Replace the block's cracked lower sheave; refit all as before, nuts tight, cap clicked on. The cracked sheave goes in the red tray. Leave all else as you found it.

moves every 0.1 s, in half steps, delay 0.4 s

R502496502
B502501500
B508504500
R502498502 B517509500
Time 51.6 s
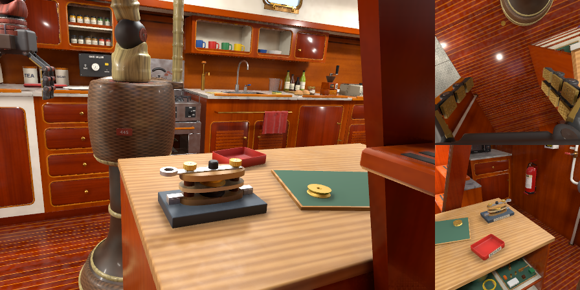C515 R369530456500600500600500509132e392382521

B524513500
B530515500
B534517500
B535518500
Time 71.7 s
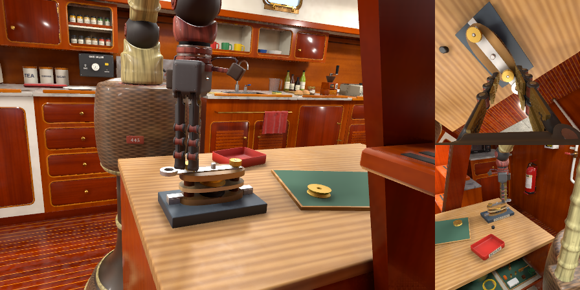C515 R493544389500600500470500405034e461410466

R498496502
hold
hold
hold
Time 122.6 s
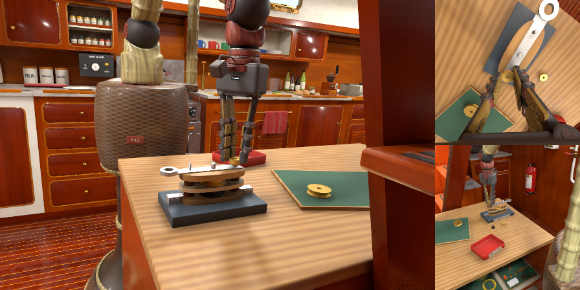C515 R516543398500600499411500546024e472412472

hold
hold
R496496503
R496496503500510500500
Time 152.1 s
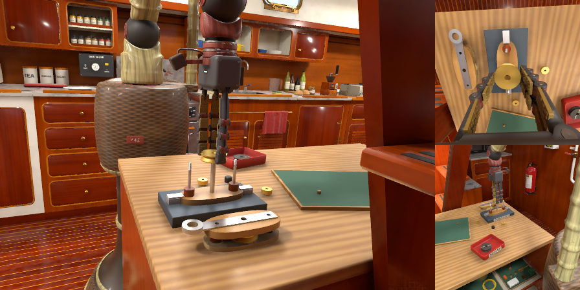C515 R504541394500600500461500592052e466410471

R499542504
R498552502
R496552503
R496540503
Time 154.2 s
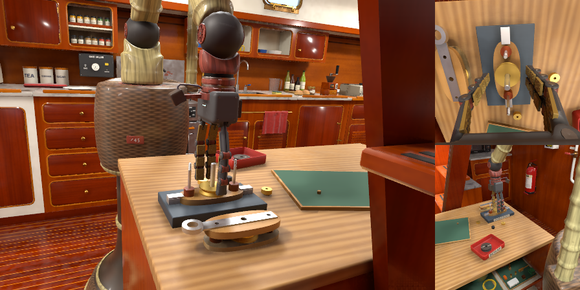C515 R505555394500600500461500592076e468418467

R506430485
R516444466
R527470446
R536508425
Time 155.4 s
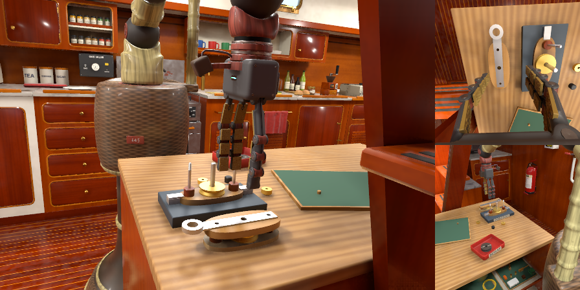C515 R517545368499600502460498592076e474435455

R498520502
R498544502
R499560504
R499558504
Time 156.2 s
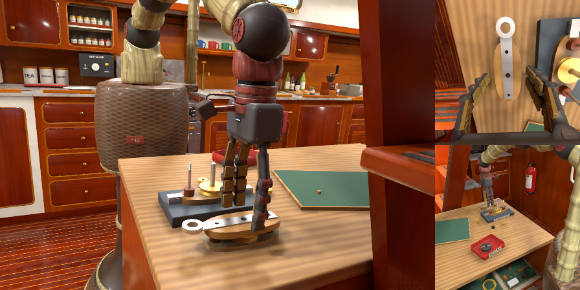C515 R519560365500600500461500592076e476448452

R498496502
R498496502500500500476
Re505514491
hold
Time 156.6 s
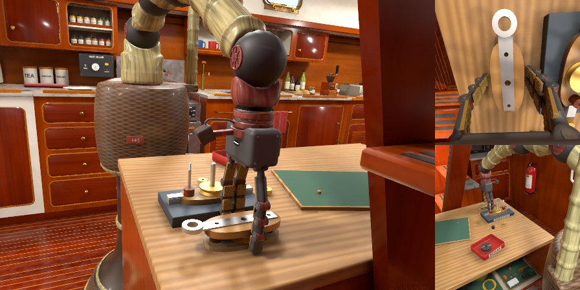C515 R519568365500600500461500592076e476453451

hold
hold
hold
hold
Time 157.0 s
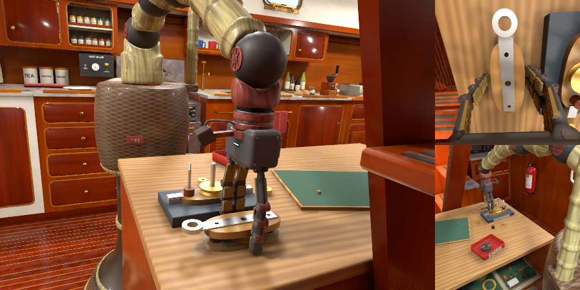C515 R519568365500600500461500592076e476453450

hold
hold
R499494504500500498490
hold
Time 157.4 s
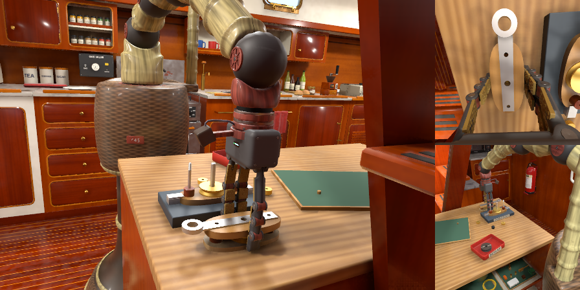C515 R519568365500600500461500592059e476452450

hold
hold
hold
hold
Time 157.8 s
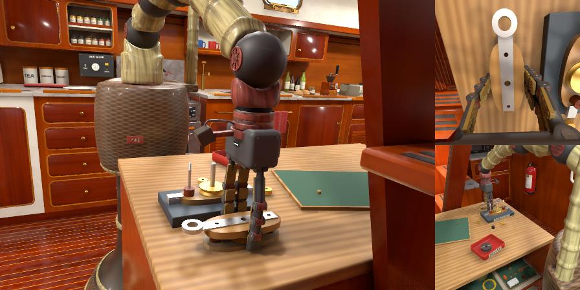C515 R519568365500600500461500592059e476452450

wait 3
R499486504
R499478504
R496468503
R496458503
R495438505
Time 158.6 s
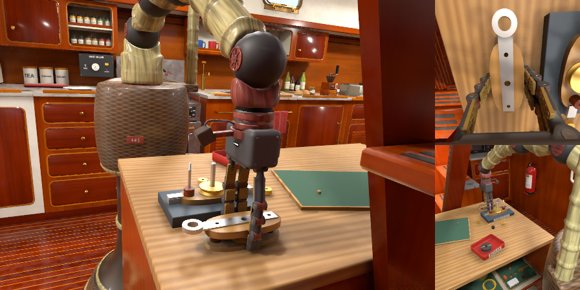C515 R519568365500600500461500592059e476452450

R495418507
R490406517
R484408530500498502500
R474418548
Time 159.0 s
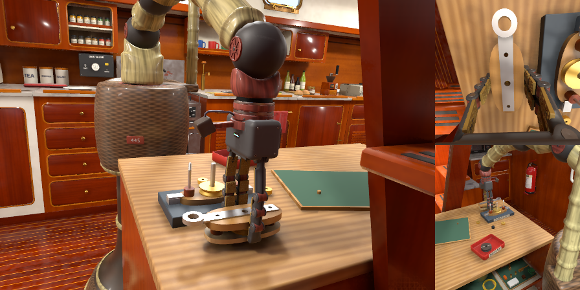C515 R519563365501600500461500592059e476448451

R468430563
R462454576
R458472580
R458494580
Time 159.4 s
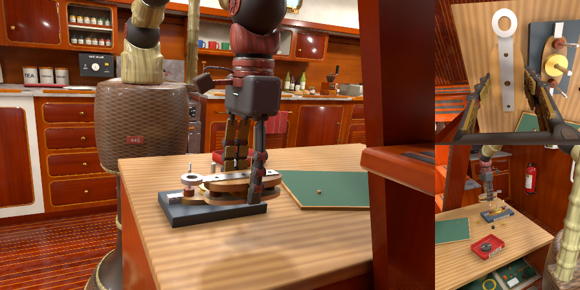C515 R517546368501600499461501592059e473433456

R463504570
R474514550
R485514526
R493508511
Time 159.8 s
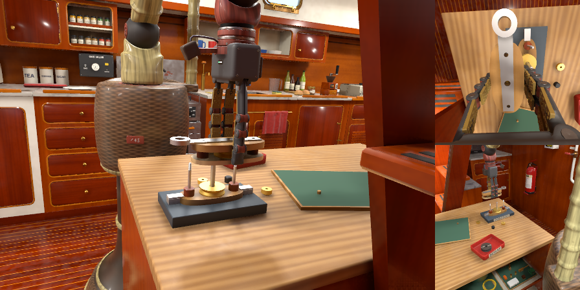C515 R510537383500600499461501592059e469414466

R497502504
hold
hold
hold
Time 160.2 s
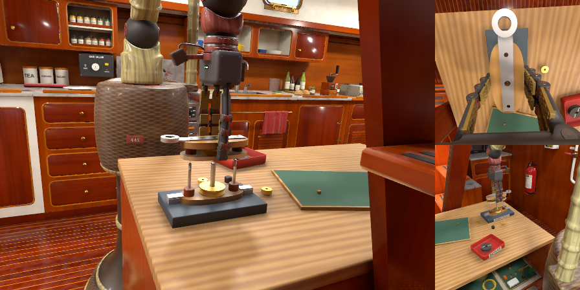C515 R505540394500600500461500592059e466409471

hold
hold
hold
R498494500
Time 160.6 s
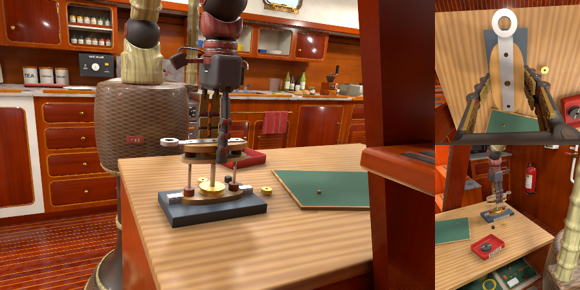C515 R505541394500600500461500592059e466409471

R496494501
hold
hold
R498494502
hold
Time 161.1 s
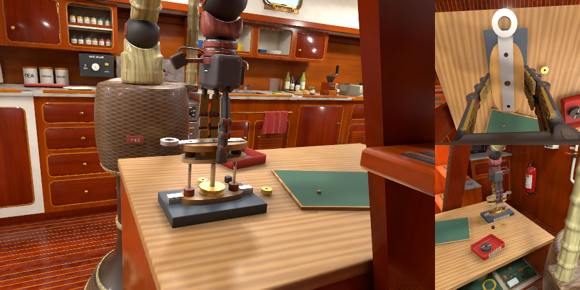C515 R505541394500600500461500592059e466409471

R498496502
R498498502
R498500502500498500500
R498500502
R498502502
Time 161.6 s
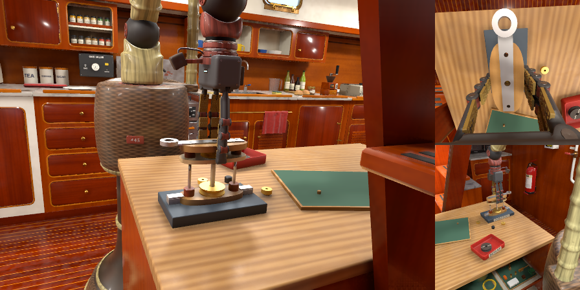C515 R504541394500600500461500592059e466409470

R498504502
R498504502
hold
hold
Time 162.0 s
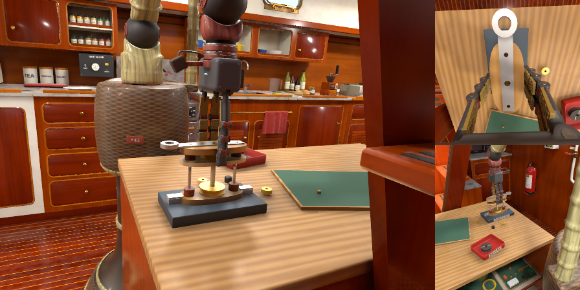C515 R505542394500600500460500592059e467410470

hold
hold
hold
R496506503
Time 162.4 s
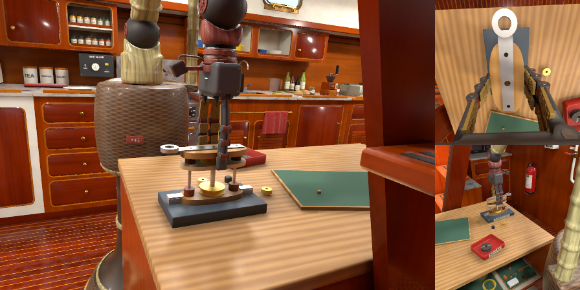C515 R505544394500600500460500592059e467411469

R496518503
R498526502
R498526502
R498526502
R498522502
R499518504
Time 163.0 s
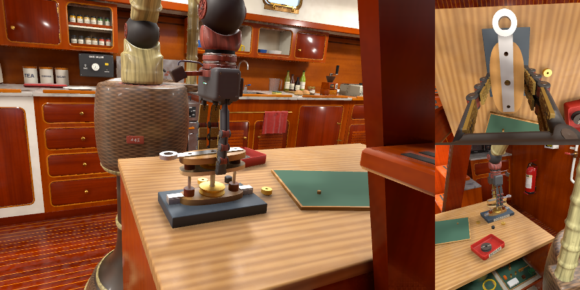C515 R505547394500600500460500592059e467412469

R499516504500500498517
R498508502
hold
hold
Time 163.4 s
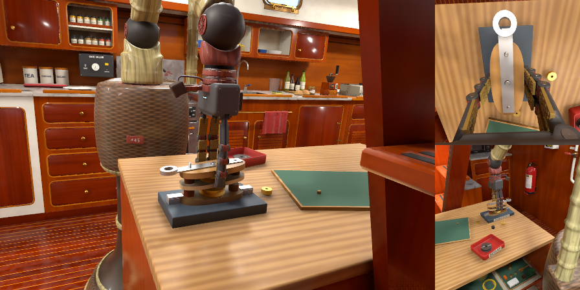C515 R505554394500600500460500592059e468416467

hold
hold
R497496504
hold
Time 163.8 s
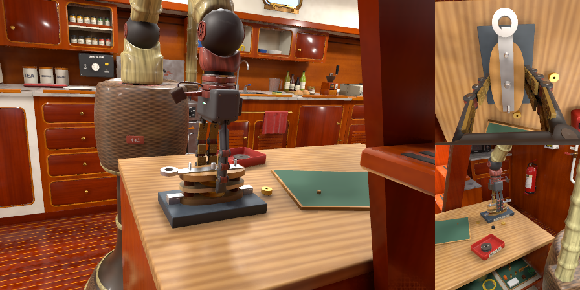C515 R505556394500600500460500592069e469418466

hold
hold
R498478500
R498460502500500500464
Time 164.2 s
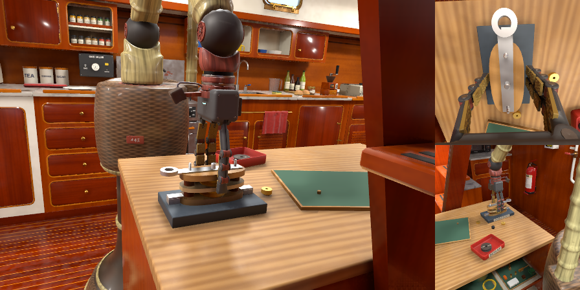C515 R505556394500600500460500592076e469418466

R498446502
R499444504
R507438507500492500500
R522434515500482500500
R546440530500472500500
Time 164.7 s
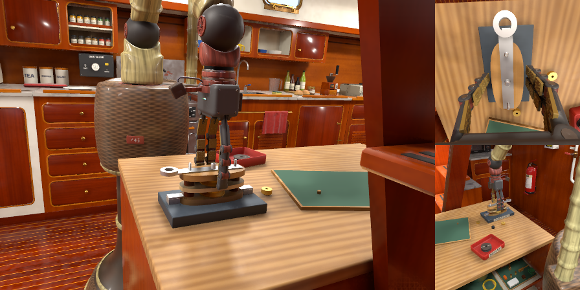C515 R505552394500600500460500592076e468416467

R569452545500464500500
R582480556500462502500
R587506559500462500500
R582538556500462500500
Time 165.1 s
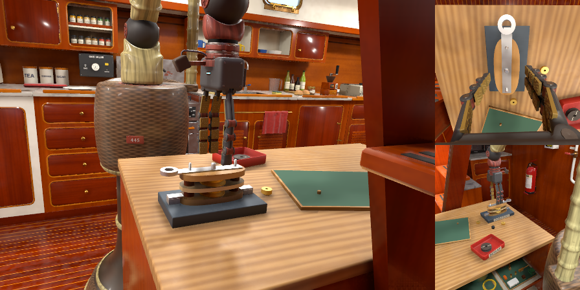C515 R507540395501600500454500589069e467409471

R569560547500462500500
R551580536502462500500
R533586524502462498500
R516572514500468498500
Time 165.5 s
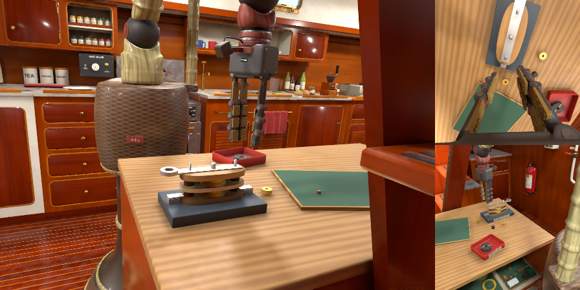C515 R524536406500600499432500573040e475406478

R503550508500478498500
R497522504500488498500
hold
R498494500
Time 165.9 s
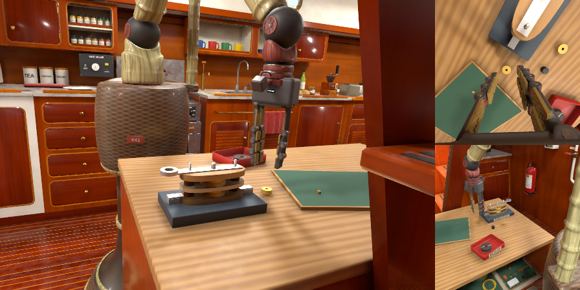C515 R536552413499600500414499551040e485416477

hold
R498500500
R498514500
R498528502
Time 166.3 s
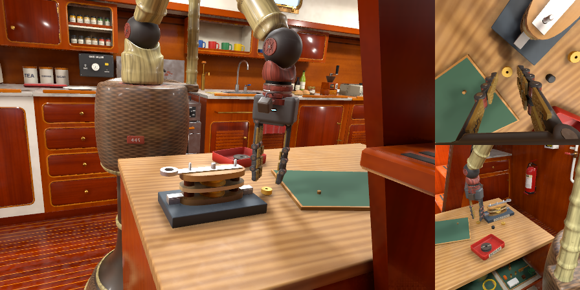C515 R537559414500600500409500542040e487420476

R498530502
R498522502
R498510502
hold
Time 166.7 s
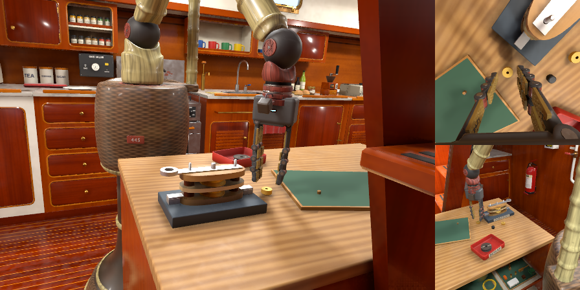C515 R537560414500600500409500542040e487421475

hold
R496496503498500498477
hold
R498496502500500500500
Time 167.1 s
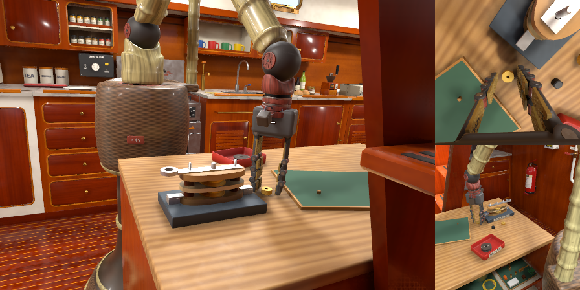C515 R537566414500600500409500542040e488425474

hold
R498496502
hold
hold
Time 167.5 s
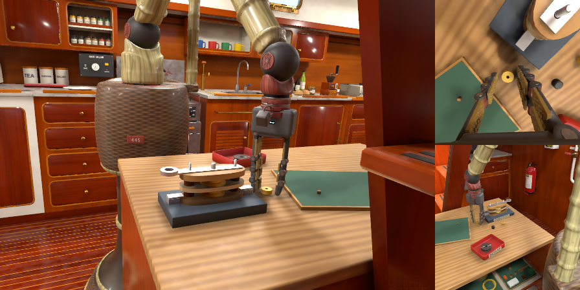C515 R537566414500600499409501542040e488424474

hold
hold
hold
R498496502500500500490
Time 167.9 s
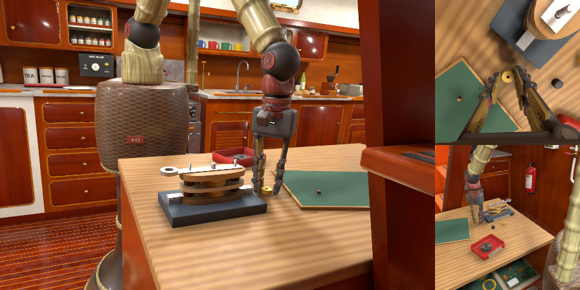C515 R537566414500600500409500542025e488425474

hold
hold
hold
hold
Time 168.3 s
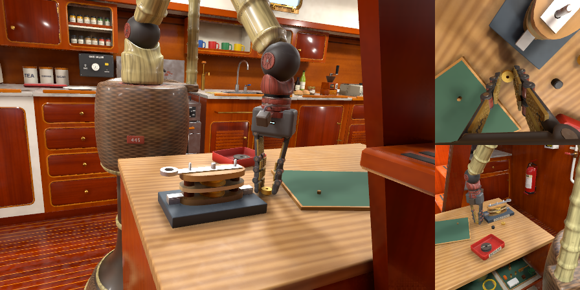C515 R537566414500600500409500542024e488425474

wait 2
R498490502
R498486502
R498478500
R496468501
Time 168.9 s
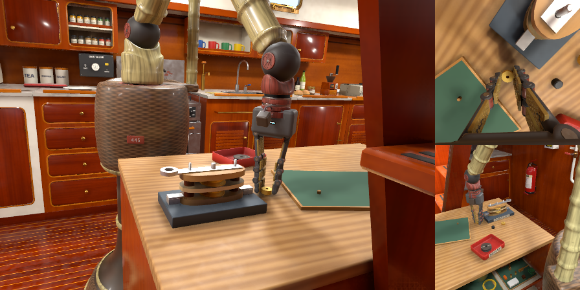C515 R537566414500600500409500542024e488425474

R496440501500492500500
R492416499500482500500
R483398490500468500500
R467398480500456500500
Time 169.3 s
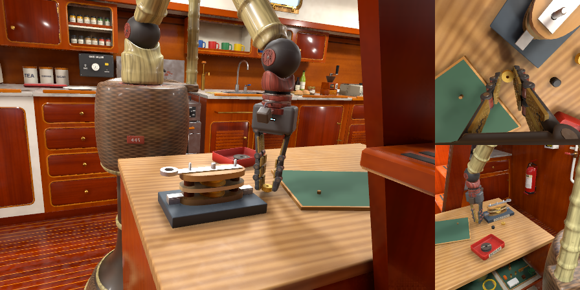C515 R537564414500600500409500542024e488423474

R451414464500448500500
R435438454502446502500
R426470447502446502500
R429496449500450502500
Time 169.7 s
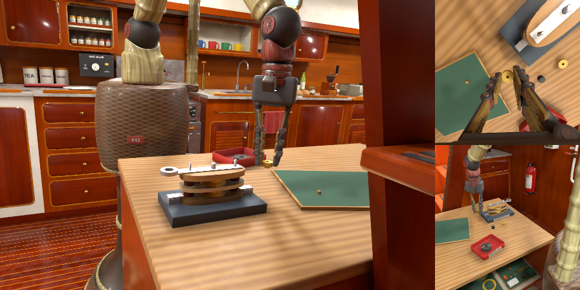C515 R535546413500600499403501525024e483413478

R447512467498462500500
R472514484498476500500
R490510497498488500500
R496504503
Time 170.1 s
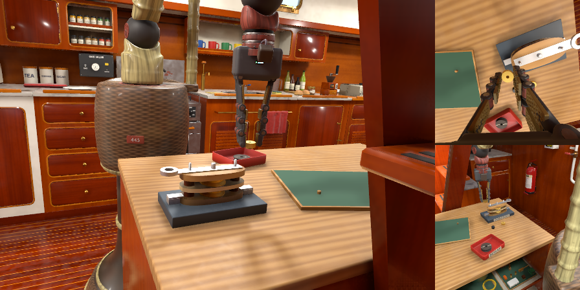C515 R521536402501600501401501486024e475407477

hold
hold
hold
hold
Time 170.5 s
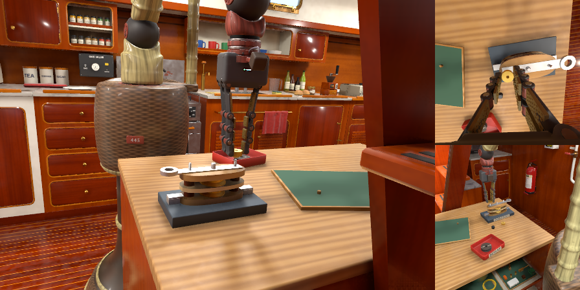C515 R516540399500600500404500471024e472409473

R498500502
R498502502
R498504502
R498502502500500500500
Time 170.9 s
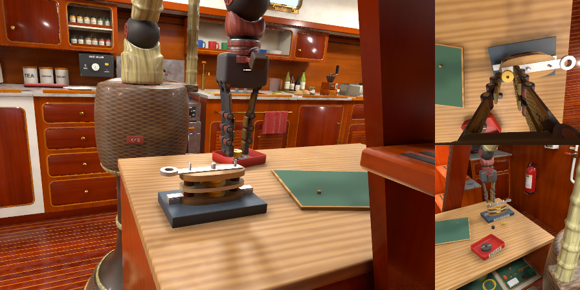C515 R516540399500600500404500471024e472409473

R498504502
R498504502
hold
hold
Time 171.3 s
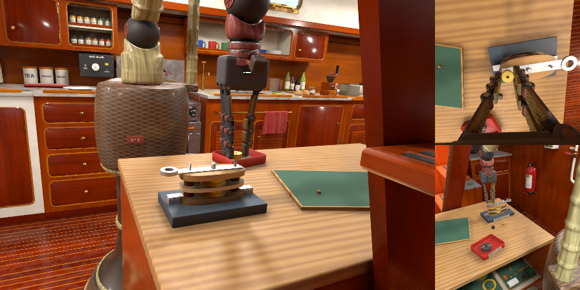C515 R516541399500600500404500471024e472410473

hold
R496500503
R496506503
R498508502
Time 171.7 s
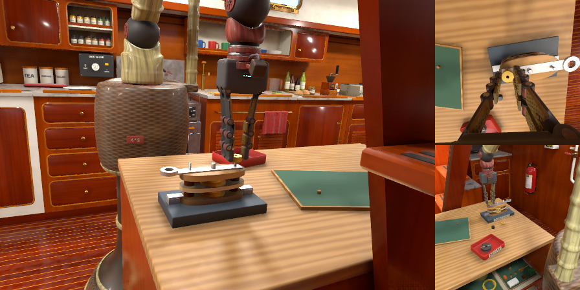C515 R516542399500600500404500471024e472411472

R498504502500508500500
R498500502500550500500
R498500502500596500500
R498500502500618500500
R498500502500622500500
